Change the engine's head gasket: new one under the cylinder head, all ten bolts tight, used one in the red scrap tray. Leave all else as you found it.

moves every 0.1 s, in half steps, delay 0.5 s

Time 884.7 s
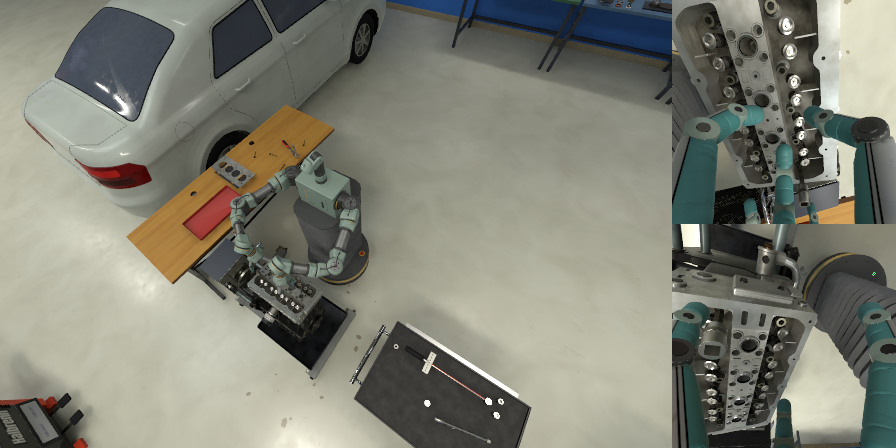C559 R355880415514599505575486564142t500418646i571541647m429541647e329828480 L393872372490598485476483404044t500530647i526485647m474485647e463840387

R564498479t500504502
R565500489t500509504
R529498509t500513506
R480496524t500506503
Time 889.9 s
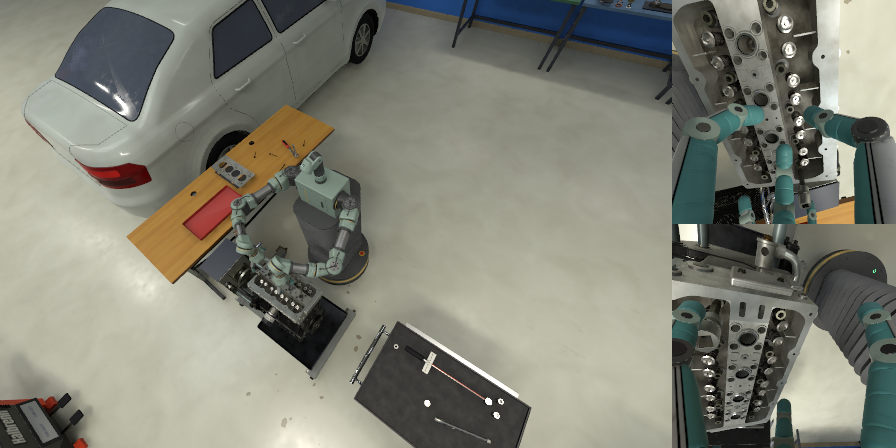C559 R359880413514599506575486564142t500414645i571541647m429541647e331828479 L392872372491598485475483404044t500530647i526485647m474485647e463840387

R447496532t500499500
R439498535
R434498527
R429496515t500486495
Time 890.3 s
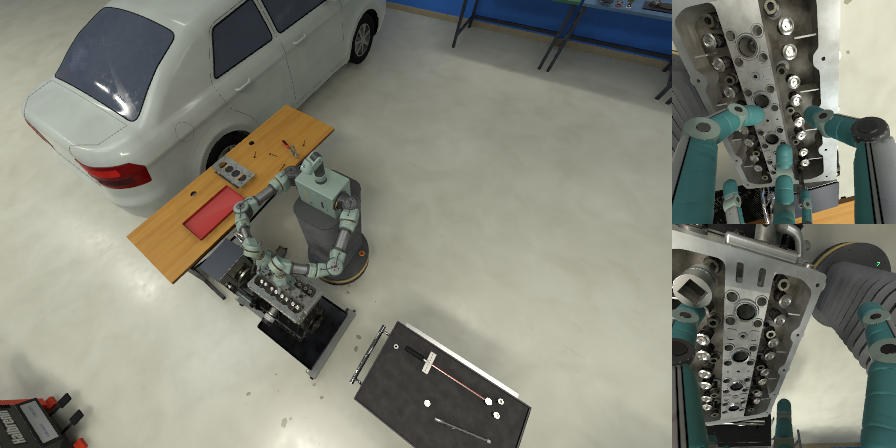C559 R369880410513599506575486564142t500417646i571541647m429541647e336827473 L393872372490598485476483404044t500530647i526485647m474485647e464840387

R444496504t500482493
Rt500489495
Rt500499500
Rt500503502
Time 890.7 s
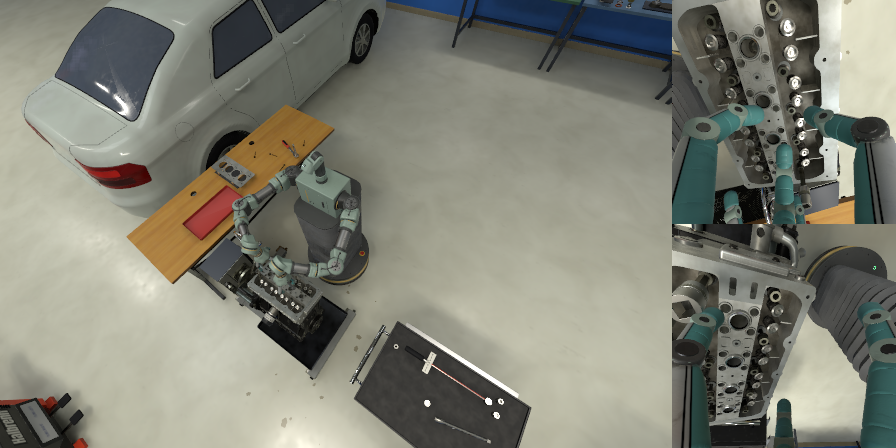C559 R364880414514599505574486566139t500431651i571541647m429541647e332828477 L393872372490598485476483404044t500530647i526485647m474485647e464840387

Rt500504502
hold
hold
R523500492
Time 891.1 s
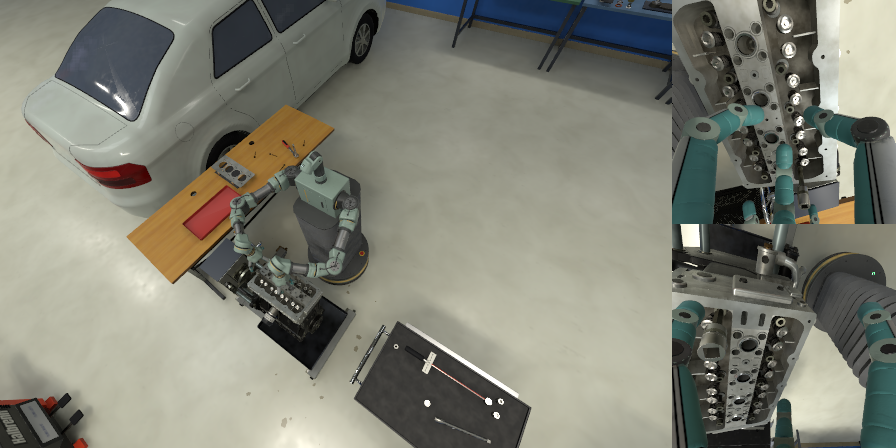C559 R354880415514599506575486564142t500414645i571541647m429541647e329828481 L392873372491598485476483404044t500530647i526485647m474485647e463840387

R546500481
R564500473
R561498471
R566498477t500503501
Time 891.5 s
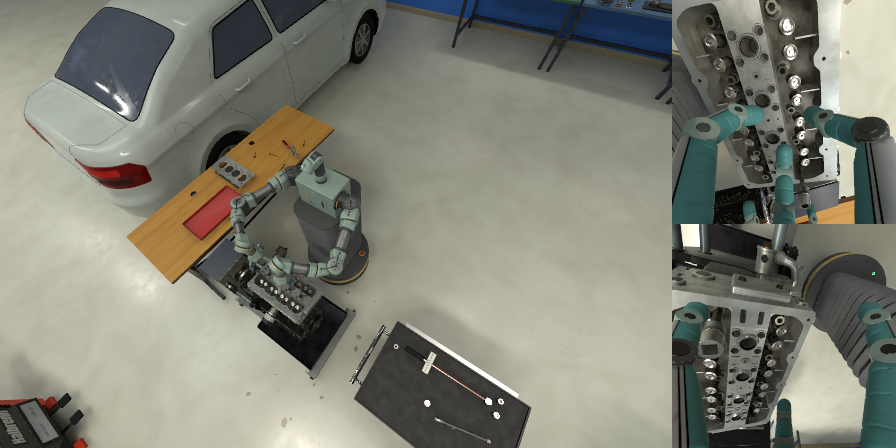C559 R355879415514599505575486564142t500418647i571541647m429541647e329828481 L393872372490598485476483404044t500530647i526485647m474485647e464840387

R565500489t500510504
R531500509t500514506
R482498524t500508503
R447496534t500501500
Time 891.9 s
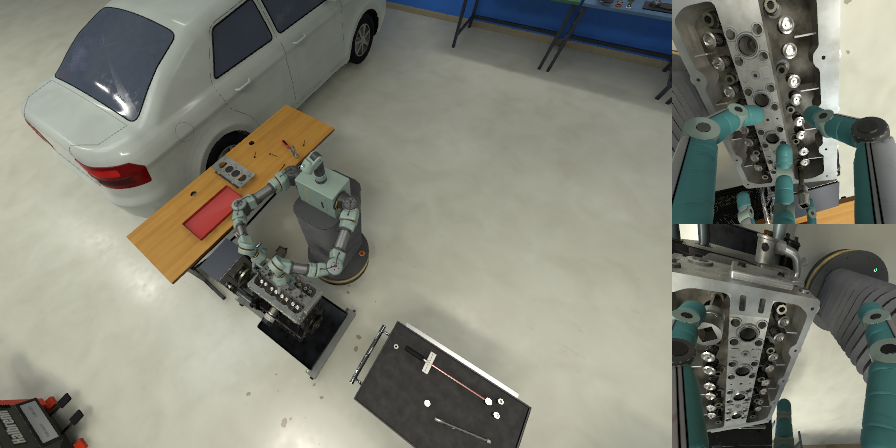C559 R360880412513599505576487563142t500412644i571541647m429541647e332827477 L392872372491598485476483404044t500530647i526485647m474485647e463840387

R439496535t500498499
R434496527t500494498
R435496513t500488496
R471498495t500484495
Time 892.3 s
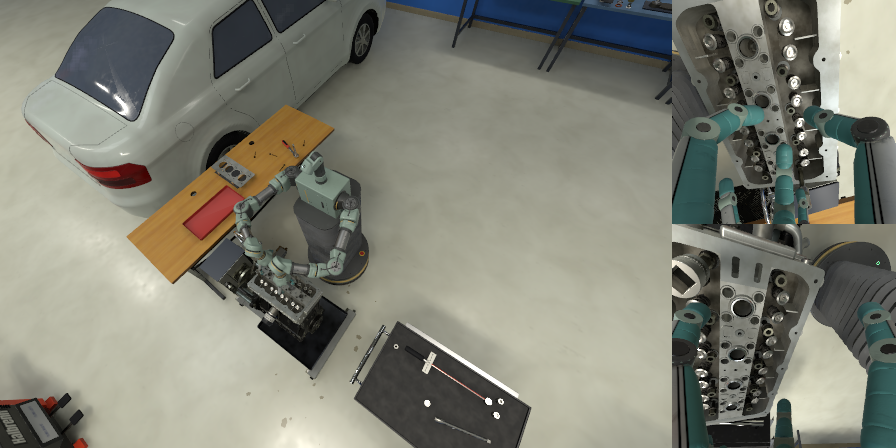C559 R368880411513599505575486564142t500421647i571541647m429541647e335827474 L393872372490598485476483404044t500530647i526485647m474485647e464840387

R522498482t500494498
R556498474t500500501
R563494471
R564496479t500504502
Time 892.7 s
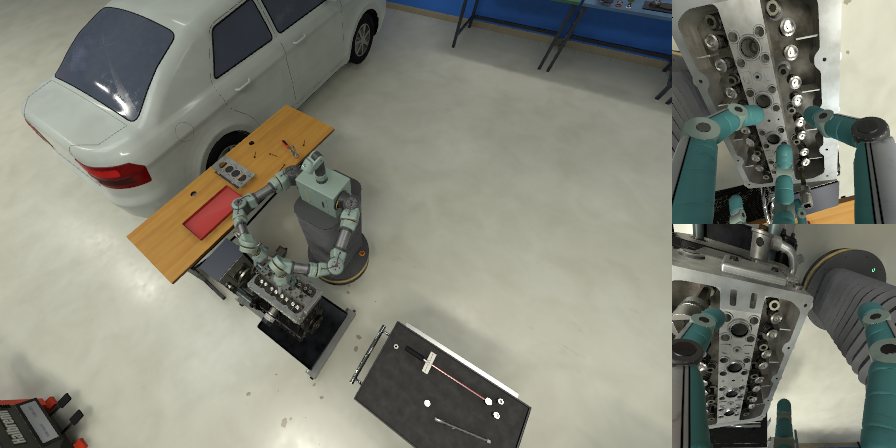C559 R358880416514599505575486565142t500422648i571541647m429541647e330828480 L393872372490598485476483404044t500530647i526485647m474485647e463840387

R563500489t500510504
R527502509t500513505
R480498524t500506502
R447496532t500500499
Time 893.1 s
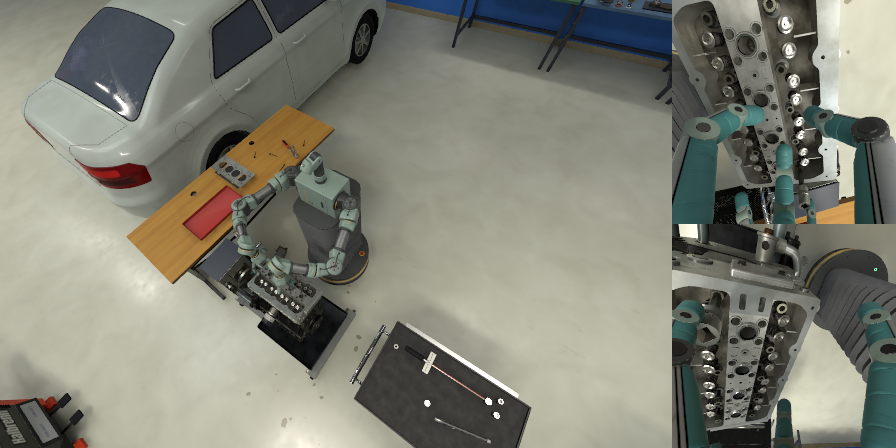C559 R362880411513599505576486563142t500410643i571541647m429541647e333827476 L392872372491598485476483404044t500530647i526485647m474485647e463840387

R439496535t500498499
R434496527t500494498
R433496515t500487496
R467498495t500482494
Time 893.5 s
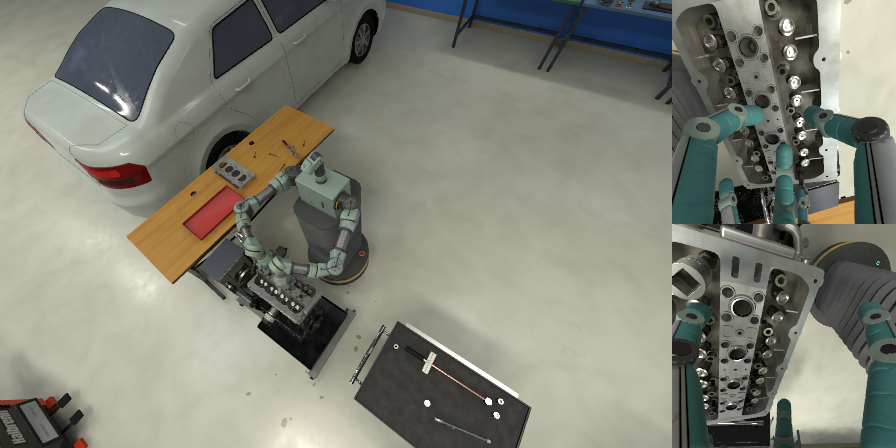C559 R369880410513599505575486564142t500420647i571541647m429541647e336827473 L393872372490598485476483404044t500530647i526485647m474485647e464840387

R520498480
R555498472t500499500
R565496471t500503502
R566496479t500506503
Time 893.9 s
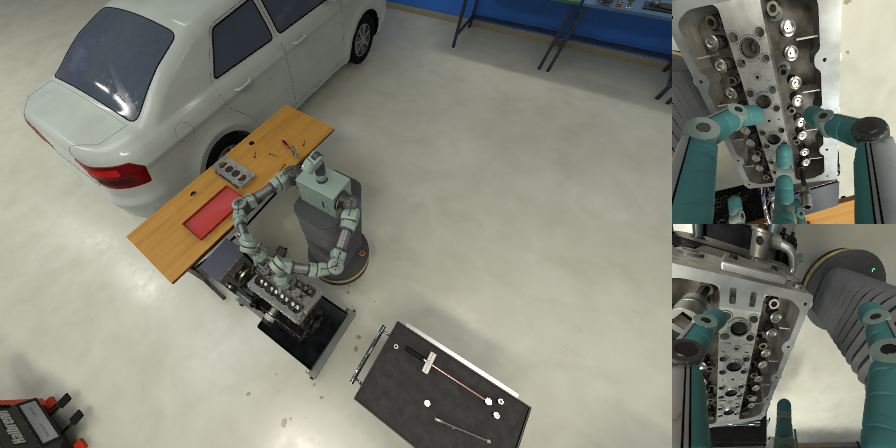C559 R358879416514599505575486565142t500423648i571541647m429541647e330828480 L393872372490598485476483405044t500530647i526485647m474485647e463840387

R564498493t500511505
R527500511t500514506
R478498524t500507502
R447496532t500500499
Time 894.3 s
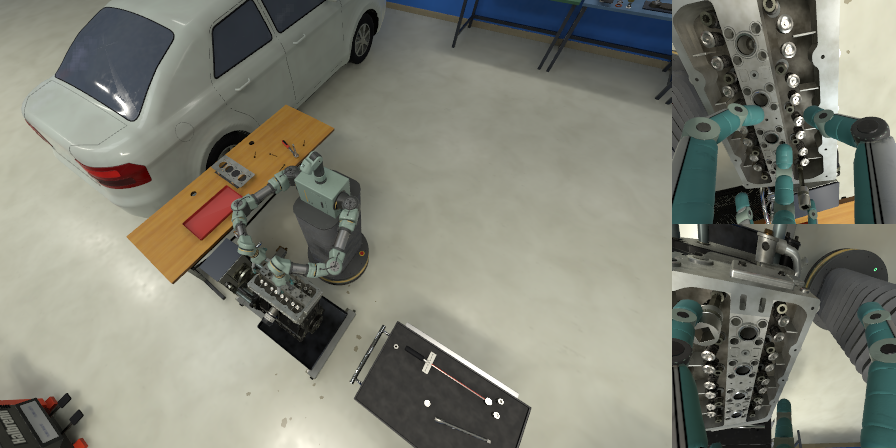C559 R360880412513599505576486564142t500410643i571541647m429541647e332827477 L392872372491598485476483404044t500530647i526485647m474485647e463840387

R439496535
R432496527t500492498
R431496513t500486496
R467498493t500481494
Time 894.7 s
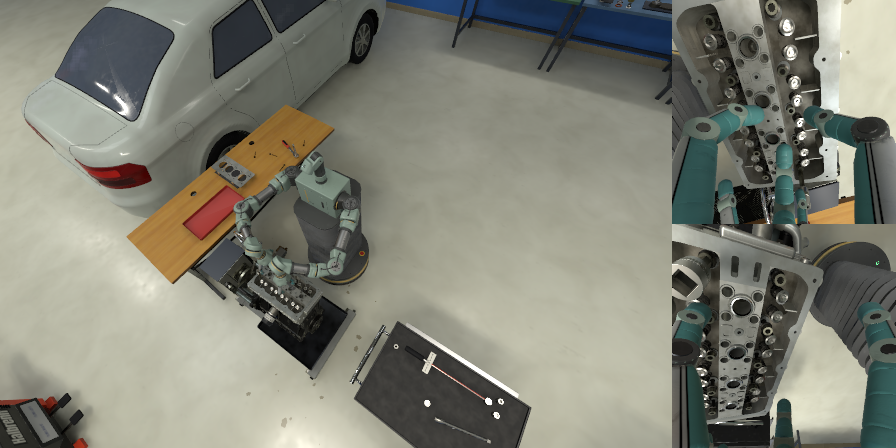C559 R368880411513599505575486564142t500421648i571541647m429541647e335827474 L393872372490598485476483404044t500530647i526485647m474485647e464840387

R520500480t500490496
R557498472t500499500
R565494471t500503501
R564496479t500506502
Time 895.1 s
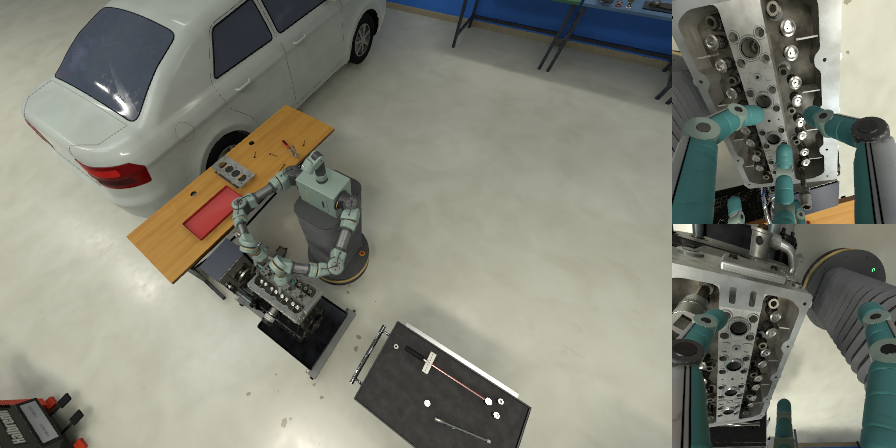C559 R358879416514599505575486565142t500424649i571541647m429541647e330827480 L393872372490598485476483405044t500530647i526485647m474485647e463840387

R562500494t500510504
R523500512t500512505
R478498522t500504502
R447496532t500499500
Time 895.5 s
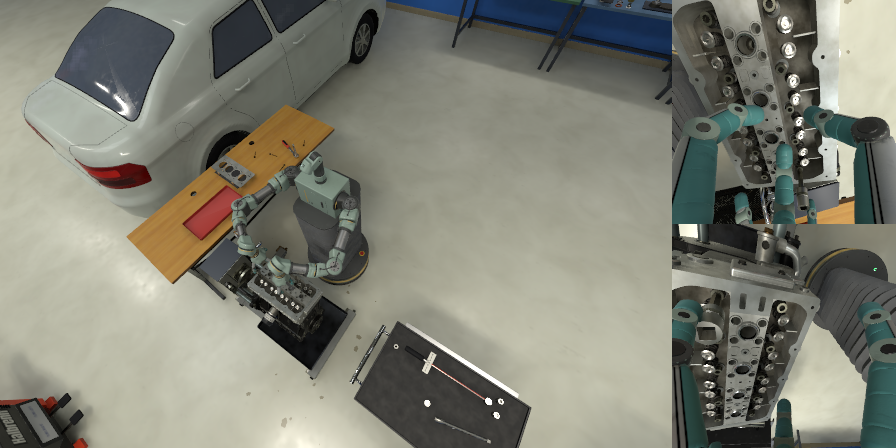C559 R361880412513599505576486564142t500411644i571541647m429541647e332827477 L392872372491598485476483404044t500530647i526485647m474485647e463840387

R441496534
R433496529
R433496517t500489496
R467498495t500484494
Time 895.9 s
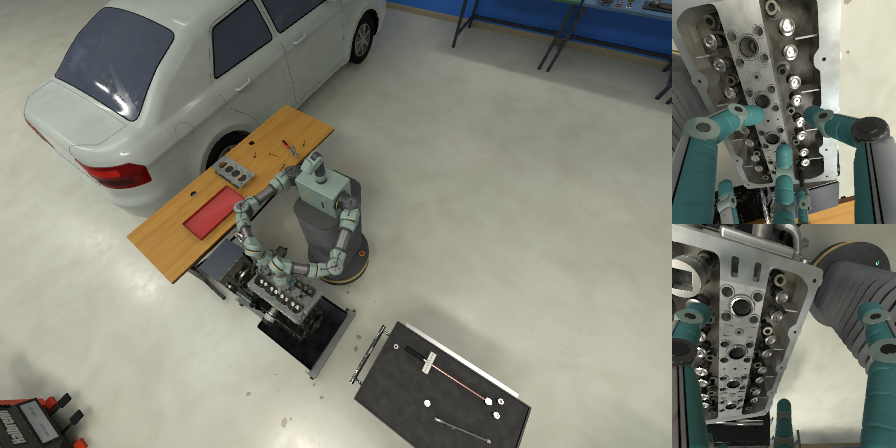C559 R369880410513599505575486564142t500420647i571541647m429541647e336827473 L393872372490598485476483404044t500530647i526485647m474485647e464840387

R520500480t500492497
R555498472t500500499
R563496471t500503501
R564496479
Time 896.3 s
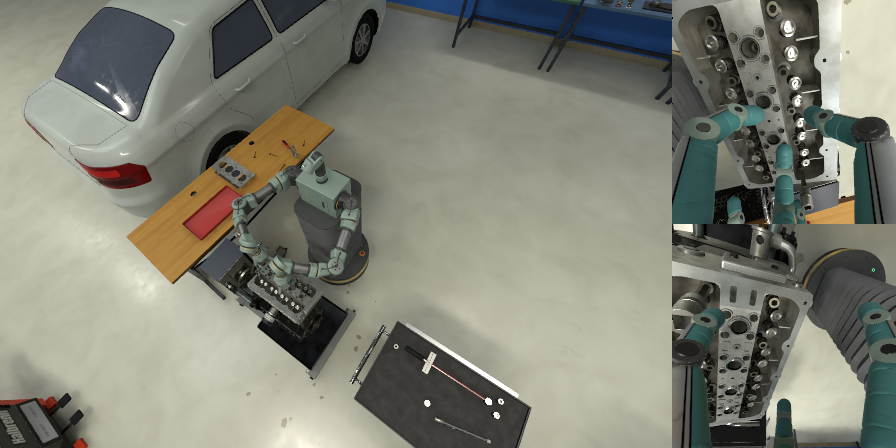C559 R360879416514599505575486565141t500428650i571541647m429541647e331827479 L394872372490598485476483404044t500530647i526485647m474485647e464840387

R563498491t500510505
R525500511t500512506
R478498524t500505503
R447498532t500500499
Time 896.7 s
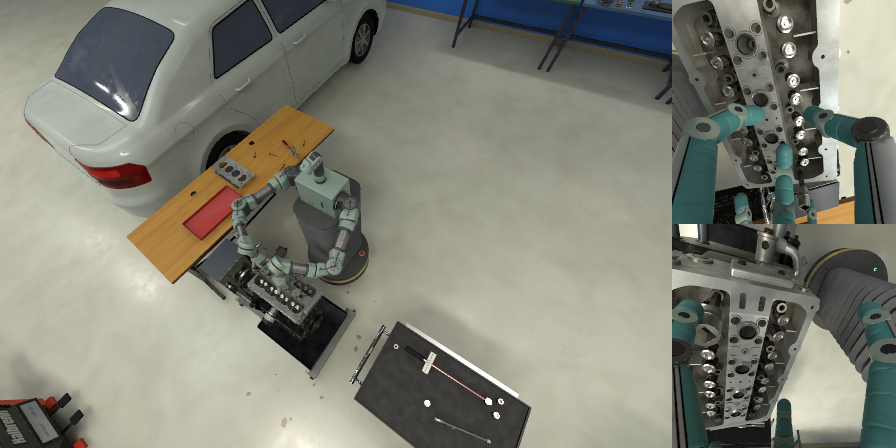C559 R362879411513599505576486564142t500410643i571541647m429541647e333827476 L392872372491598485476483404044t500530647i526485647m474485647e463840387

R439498535t500498499
R432496527t500494497
R429496515t500487496
R444496504t500482494
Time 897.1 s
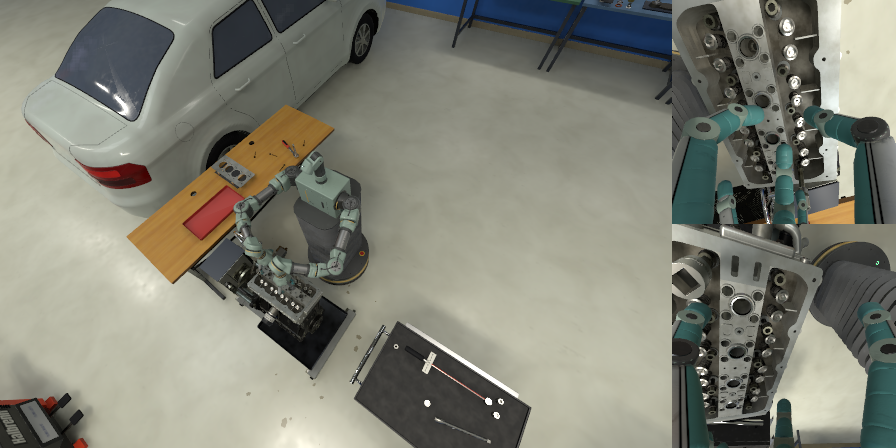C559 R369879410513599505575486564142t500420648i571541647m429541647e336827473 L393872372490598485476483404044t500530647i526485647m474485647e464840387

Rt500491497
Rt500500499
Rt500503501
Rt500503501
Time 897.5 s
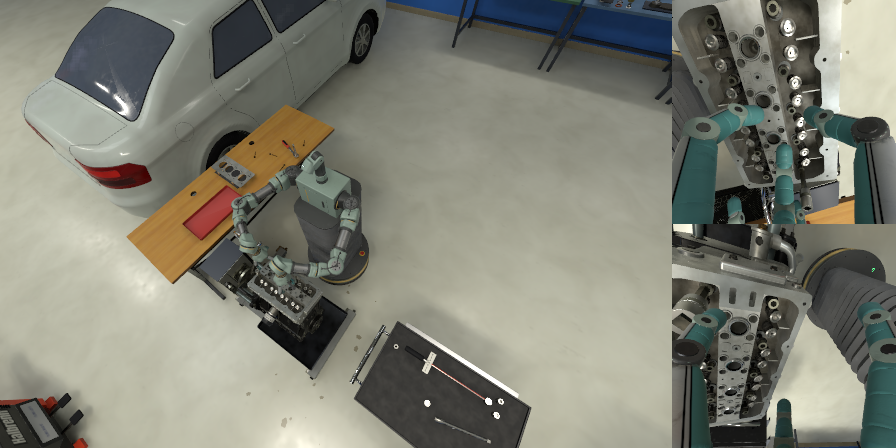C559 R360879416514599505575486565141t500429650i571541647m429541647e331827479 L393872372490598485476483404044t500530647i526485647m474485647e464840387

hold
hold
R523498492
R546500481
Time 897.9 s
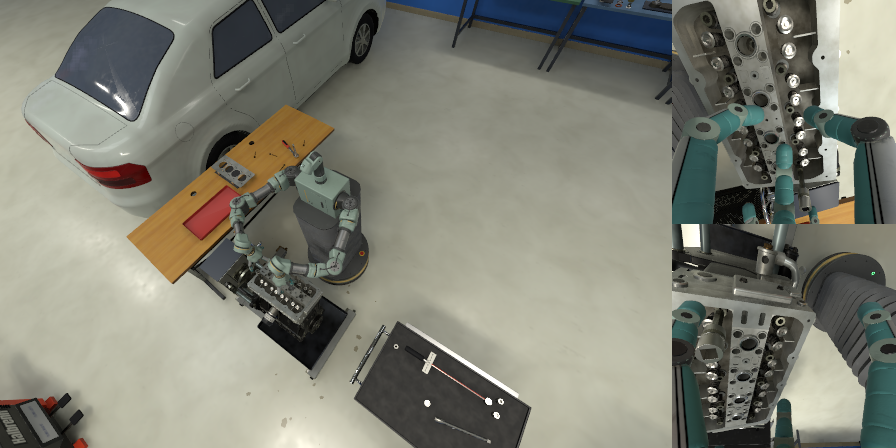C559 R354879415514599505575486564142t500416646i571541647m429541647e329827481 L392872372491598485476483404044t500530647i526485647m474485647e463840387

R563498471
R563498471
R568498477
R565500489t500510505
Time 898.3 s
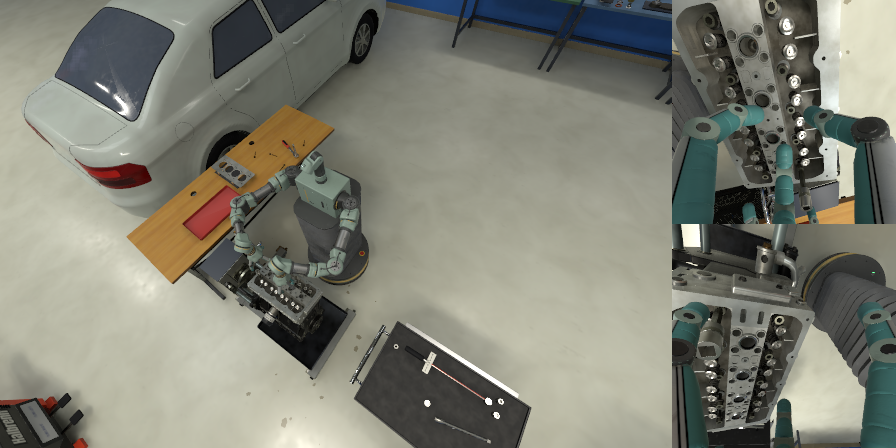C559 R355879416514599505575486564142t500418646i571541647m429541647e329827481 L393872372490598485476483404044t500530647i526485647m474485647e464840387

R529500509t500514506
R480496524
R447496534t500501500
R439496535t500498499
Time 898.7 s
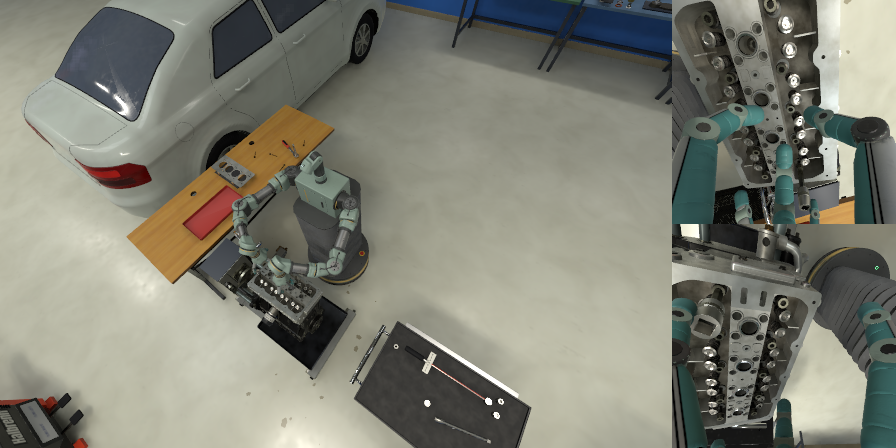C559 R363879411513599505576487563142t500408642i571541647m429541647e333827476 L392872372491598485475483404044t500530647i526485647m474485647e463840387

R432498527t500493498
R433498515t500486496
R467498495t500481494
R520498480t500488495
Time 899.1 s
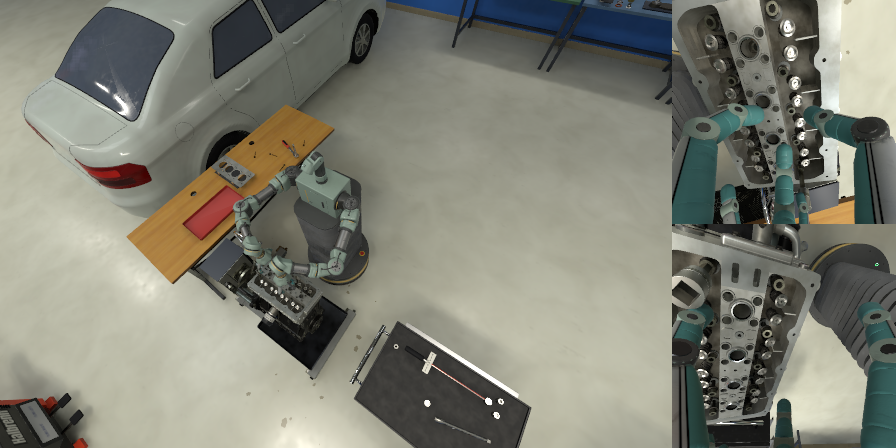C559 R367879411514599505575486565142t500422648i571541647m429541647e335827474 L393872372490598485476483404044t500530647i526485647m474485647e464840387

R555498472t500499500
R563496471t500503501
R564496479t500506502
R563498491t500511504
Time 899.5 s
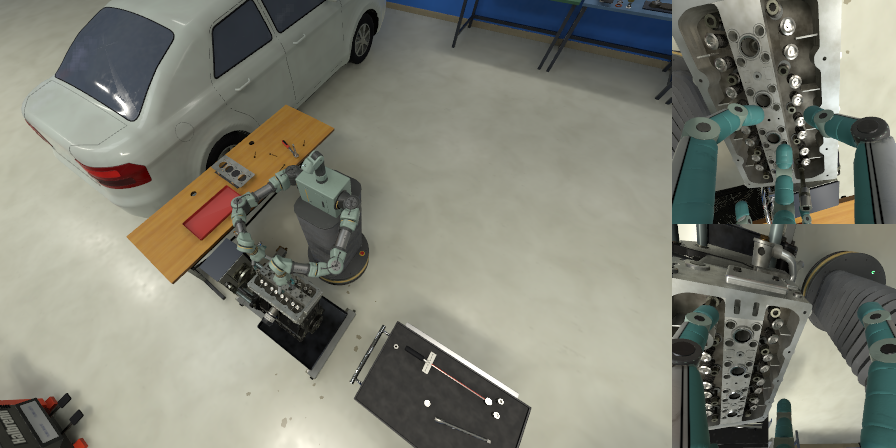C559 R357879416514599505575486565142t500420648i571541647m429541647e330827480 L393872372490598485476483405044t500530647i526485647m474485647e463840387

R525500511t500513505
R476498523t500504502
R445498532t500499500
R439498535
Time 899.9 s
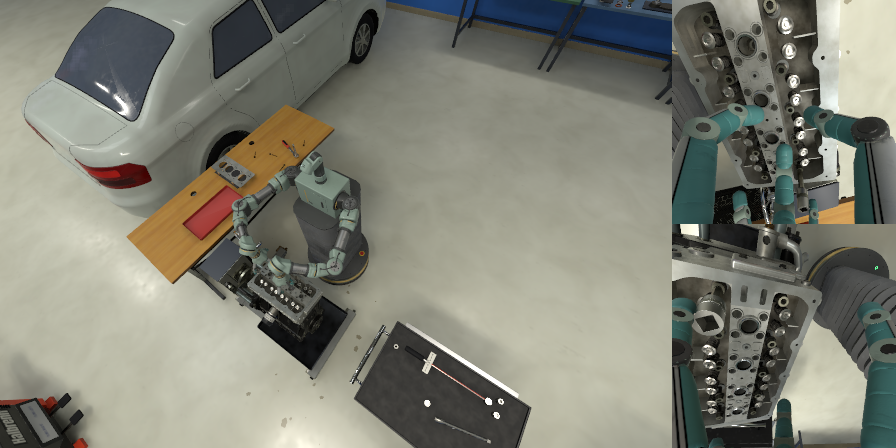C559 R363879411513599505576486564142t500408642i571541647m429541647e333827476 L392872372491598485476483404044t500530647i526485647m474485647e463840387

R434498527t500494498
R433496515t500488496
R467496495t500484495
R520498482t500493497
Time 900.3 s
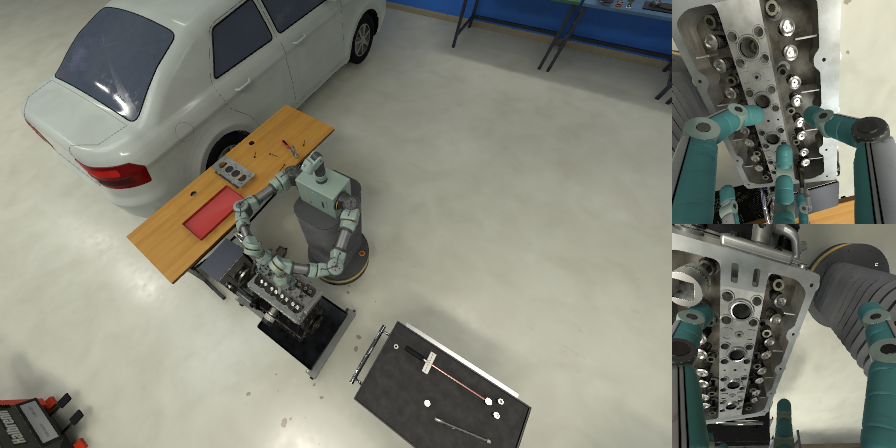C559 R367879412514599505575486564142t500421648i571541647m429541647e335826474 L393872372490598485476483404044t500530647i526485647m474485647e464840387

R556498474t500500499
R565496471t500503501
R566496479
R563500491t500510505
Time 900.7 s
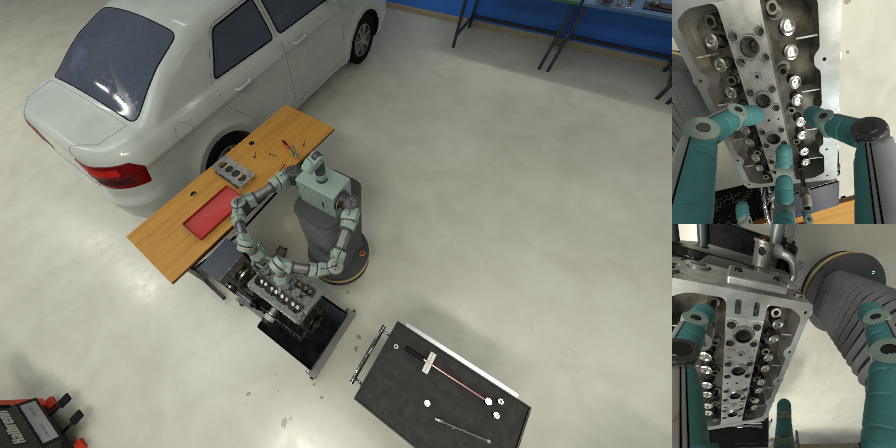C559 R356879415514599505575486564142t500417646i571541647m429541647e330827480 L392872372490598485476483405044t500530647i526485647m474485647e463840387

R525500509t500513506
R478498522
R447496532t500501500
R441496534t500498499
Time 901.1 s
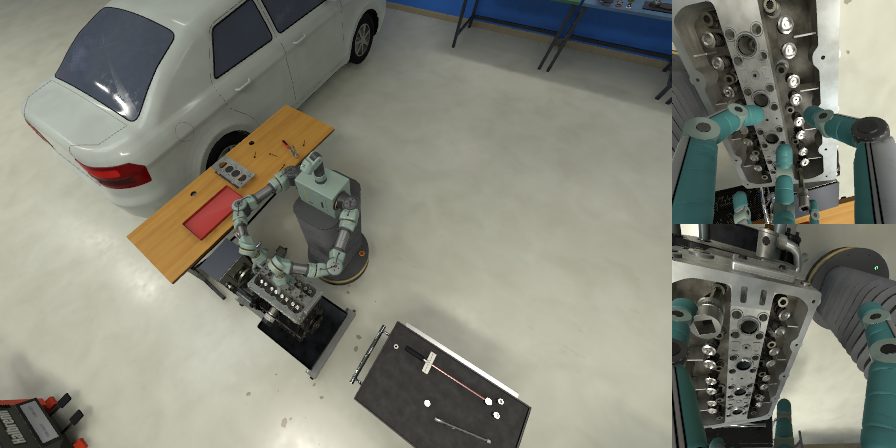C559 R363879411513599505576486563142t500408642i571541647m429541647e333826476 L392872372491598485476483404044t500530647i526485647m474485647e463840387

R434498527t500493497
R433496515t500486496
R467498495t500481494
R518498480
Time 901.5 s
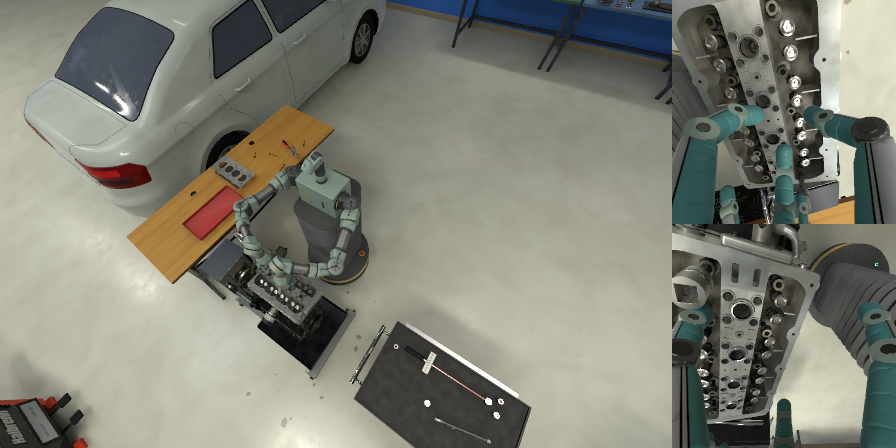C559 R367879412514599505575486565142t500422648i571541647m429541647e335826474 L393872372490598485476483404044t500530647i526485647m474485647e464840387

R555498472t500499499
R563496471t500503501
R566496479t500506503
R564500493t500511505
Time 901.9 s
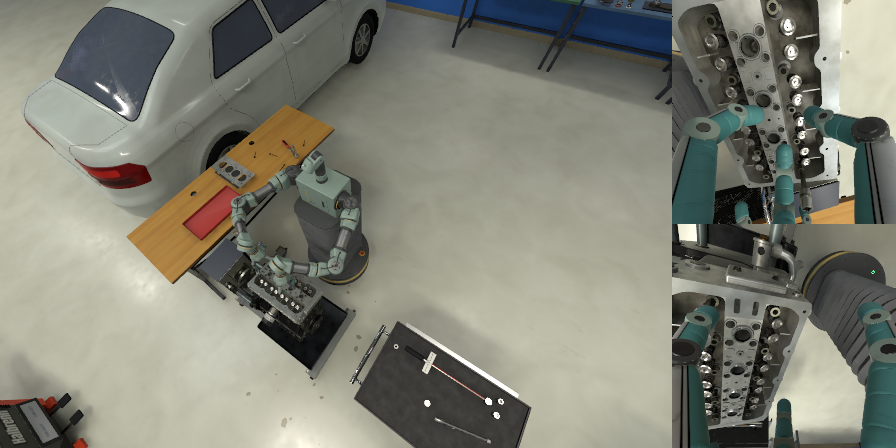C559 R357878416514599505575486565142t500420648i571541647m429541647e330827480 L393872372490598485476483405044t500530647i526485647m474485647e463840387

R527500511t500514506
R478498524t500507502
R447496532t500500499
R439498535t500497499
